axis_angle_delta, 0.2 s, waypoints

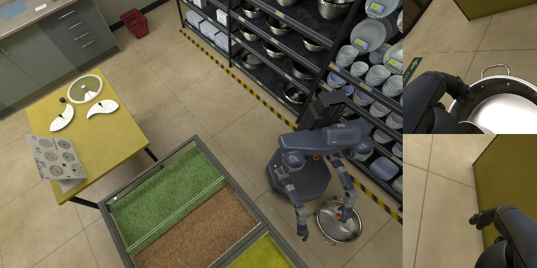R 467 -157 254, 0 0 -100, 100 0 0, 96, tips 15 -12 123, 23 106 124, 6 106 125, -10 40 66, -21 39 60. L 406 171 243, 3 -1 -100, -96 27 -3, 61, tips 15 -8 124, 24 -83 125, 6 -85 125, -10 -40 67, -21 -39 60. Base. Camera 500 -691 2163, -48 -4 -88, 16 98 -13

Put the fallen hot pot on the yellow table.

right position: 0.0 0.0 0.1; thumb: 0.0 0.0 0.0; index: -0.1 0.0 0.0; middle: -0.1 0.0 0.0; ring: 0.0 0.0 0.0; little: 0.0 0.0 0.0
left position: 0.6 0.7 0.3; rotation: -0.04 -0.10 -0.99 9.1; gripper: 3.9; thumb: 0.0 -1.2 0.0; index: 0.0 1.3 0.0; middle: 0.0 1.2 0.0; ring: 0.0 0.0 0.0; little: 0.0 0.0 0.0
base: 0.0 0.0 0.0
